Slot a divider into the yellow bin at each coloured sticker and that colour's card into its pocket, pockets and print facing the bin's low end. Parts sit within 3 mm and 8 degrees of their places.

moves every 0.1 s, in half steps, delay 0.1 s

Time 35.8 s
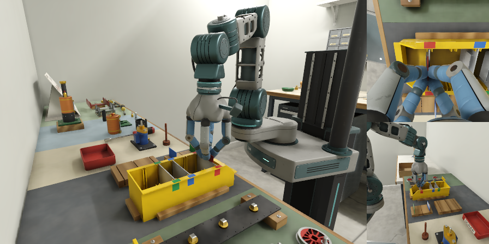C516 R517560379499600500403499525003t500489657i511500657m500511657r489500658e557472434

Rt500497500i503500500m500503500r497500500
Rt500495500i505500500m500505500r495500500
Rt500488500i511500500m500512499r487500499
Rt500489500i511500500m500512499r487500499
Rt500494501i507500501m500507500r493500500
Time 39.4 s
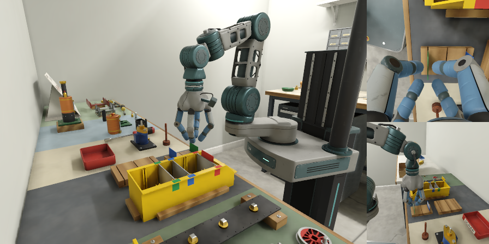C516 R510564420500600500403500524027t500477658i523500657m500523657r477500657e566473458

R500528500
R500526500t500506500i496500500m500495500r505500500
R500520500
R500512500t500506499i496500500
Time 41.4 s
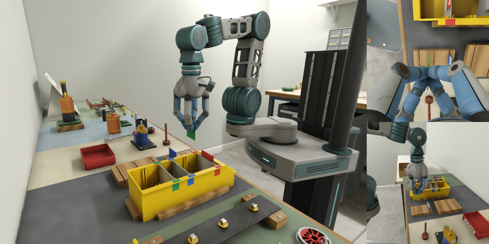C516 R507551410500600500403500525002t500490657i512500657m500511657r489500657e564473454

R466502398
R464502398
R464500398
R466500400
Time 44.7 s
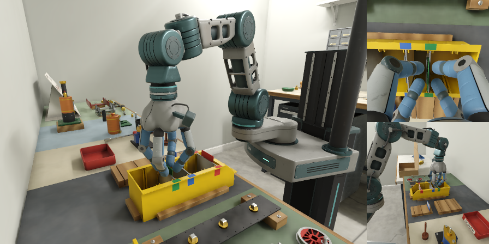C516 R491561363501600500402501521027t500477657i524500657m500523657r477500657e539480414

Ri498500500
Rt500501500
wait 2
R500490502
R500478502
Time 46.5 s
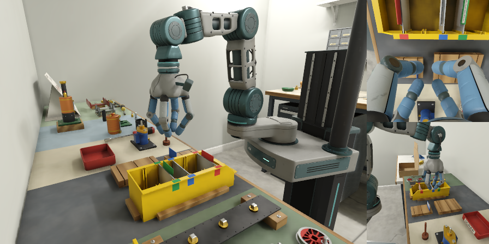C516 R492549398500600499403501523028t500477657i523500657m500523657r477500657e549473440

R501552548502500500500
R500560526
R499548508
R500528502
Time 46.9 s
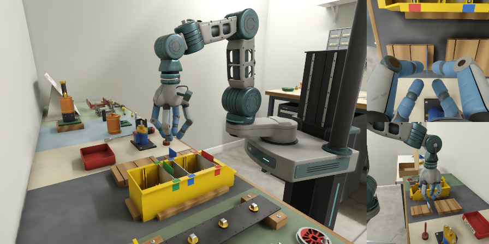C516 R492559409500600500403500523028t500477657i523500657m500523657r477500657e550473446

hold
R500502500
hold
hold
hold
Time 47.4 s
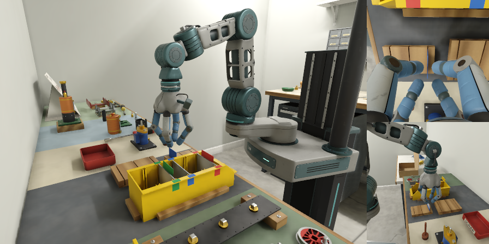C516 R492562409500600500403500523028t500477657i523500657m500523657r477500657e549473445

R500504500
R500512498
R502520498500502500500
R502526500
R500528500
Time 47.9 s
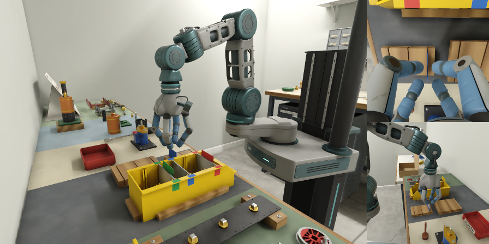C516 R492565409500600500403500524028t500477657i523500657m500523657r477500657e549473444

R500528500t500505500i496500500m500496500r505500500
R500520500
R500512500t500505500i496500500m500496500r505500500
Rt500505500i496500500m500496500r505500500
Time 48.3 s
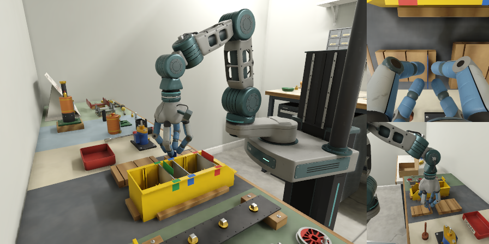C516 R492570409500600500403500524022t500480657i520500657m500521657r480500657e547473443

Rt500505500i496500500m500496500r505500500
Rt500505500i496500500m500496500r505500500
Rt500505500i495500500m500495500r505500500
Rt500505500i495500500m500495500r505500500
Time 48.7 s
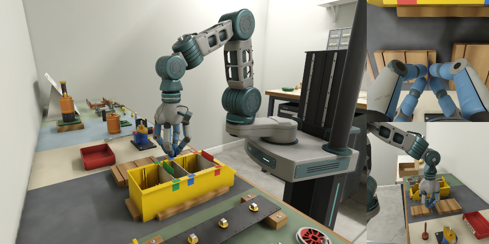C516 R492571409500600500403500524012t500486657i516500657m500517657r485500657e547473443

Rt500505500i495500500m500495500r505500500
R500496500t500500499i501500500m500501500r506500500
R500490500t500504498i496500498m500496498r505500498
R500474500t500507495i490500494m500490494r510500493
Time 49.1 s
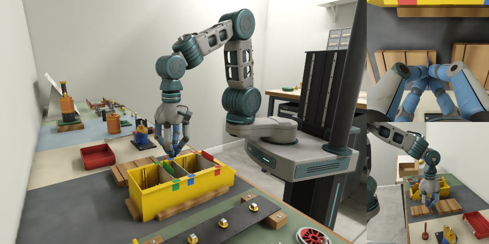C516 R492571409500600500403500524006t500489659i514500658m500514658r488500659e547473443

R500448500t500511494i484500491m500484491r515500490
R500430494t500511494i484500491
R503426482i486500492m500487493
R507438460
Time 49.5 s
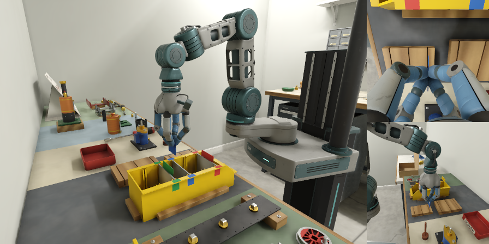C516 R492561409500600500403500524003t500490657i512500657m500511656r489500657e550473445

R512460437
R515482417
R518494403
R518498399
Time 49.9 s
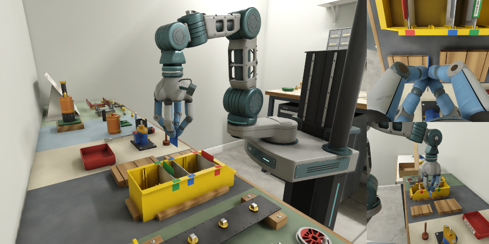C516 R494551396500600500403500524003t500490657i512500657m500511656r489500657e551473440

R518500399
R516502409
R513502427
R509500450
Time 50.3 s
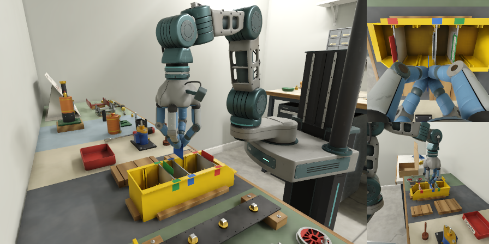C516 R498551375500600501403500524003t500490657i512500657m500511656r489500657e548474426

R506498472
hold
R500500498
hold
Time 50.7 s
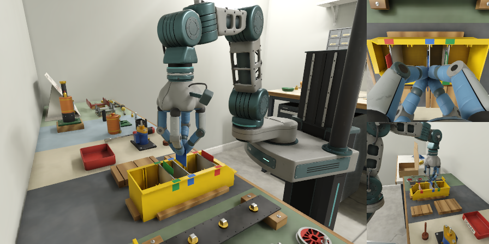C516 R500551368500600500403500524003t500490657i512500657m500511656r489500657e547475421

hold
R502504498498498500500
R504508498500496498500i487499493m499488494r515499491
R502510498
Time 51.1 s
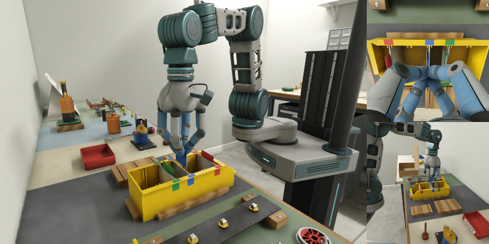C516 R500552368500600500403500524002t500490657i512500657m500511656r489500657e547475422

R500512498
R500514500i487499493m499488494r515499492
R500516500i487499493m499488494r515499492
R498516500i487499493m499488494r515499492
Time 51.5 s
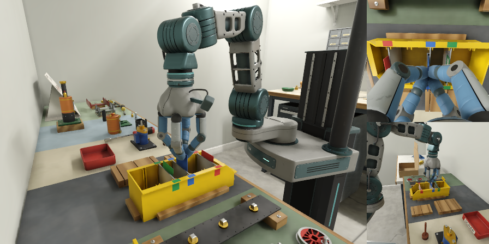C516 R500555368501600500403501523003t500490657i512500657m500511657r489500657e546476421

R498516500i487499493m499488494r515499492
R500518500i487498493m499488494r515499491
R500518500i487498493m499488494r515498491
R500516500i487498493m499488493r515498491
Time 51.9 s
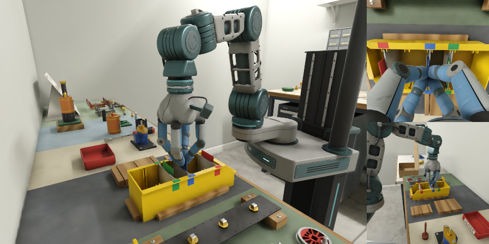C516 R500558368501600500403501523002t500490657i512500657m500511657r489500657e546476420

R500512500t500508496i490499495m499491495r511499494
R500508500t500503499i497500498m500497498r504500498
Rt500499500i501500500m500501500r499500500
Rt500497500i503500500m500503500r497500500
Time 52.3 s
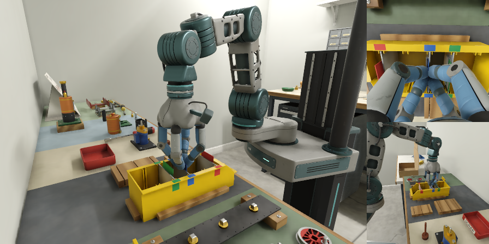C516 R500560367501600500403501523004t500489657i512500657m500512657r489500658e545476420

Rt500495500i505500500m500505500r495500500
Rt500488499i512500500m500512500r488500499
Rt500488499i512500500m500512500r488500499
Rt500493500i506500500m500507500r493500500
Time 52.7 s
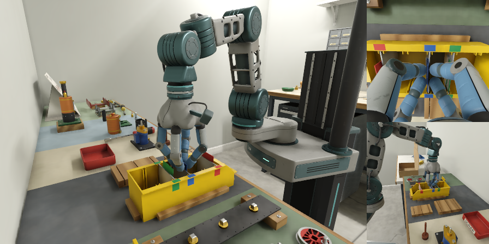C516 R500561368501600500403501523019t500481657i520500657m500519657r481500657e545476420

Rm500502501
Rt500501501
Rr501500500
Ri499500501m500499500
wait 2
R500496500
R500490500t500494500i506500500m500505500r494500500
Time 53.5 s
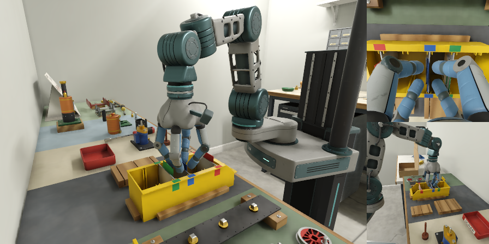C516 R500561368501600500403501523027t500477658i523500658m500523658r477500657e545476420

R500474500t500484500i516500500m500516500r484500500e499500510
R500456502m500515500
R500438502
R502424500
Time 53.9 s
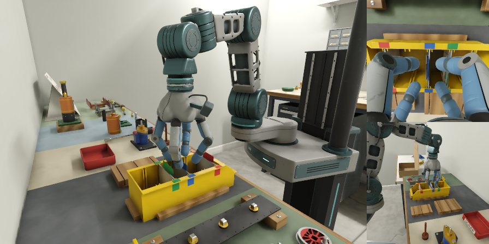C516 R500555368501600500403501523051t500465658i534500658m500534658r466500657e545476421

R502418498
R500420500
R500434500
R500460500e506500476
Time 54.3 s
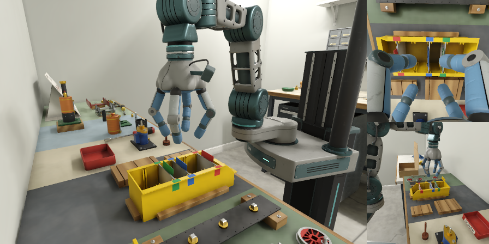C516 R500539368501600500403501522059t500461658i539500658m500539658r461500657e547475422

R500484500e508500474
R500498500e505500486
Re500498496
hold
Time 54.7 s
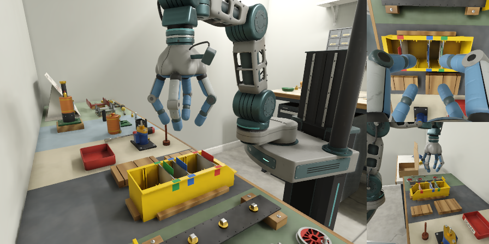C516 R500533367501600500403501523059t500461658i539500658m500539658r461500657e548475419

hold
hold
hold
hold
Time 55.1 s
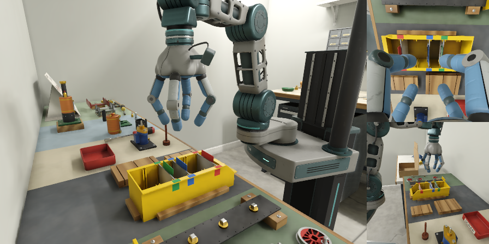C516 R500533368501600500403501523059t500461658i539500658m500539658r461500657e548475418

hold
hold
hold
hold
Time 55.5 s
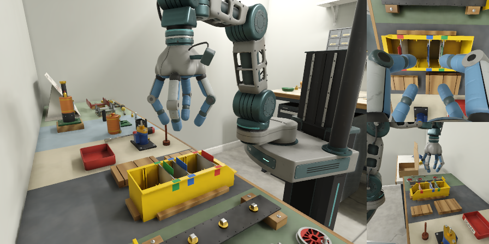C516 R500533368501600500403501523059t500461658i539500658m500539658r461500657e548475418

hold
hold
hold
hold
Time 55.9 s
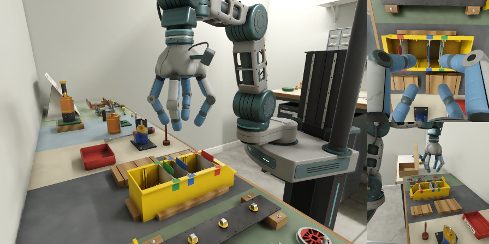C516 R500533368501600500403501523059t500461658i539500658m500539658r461500657e548475418

done
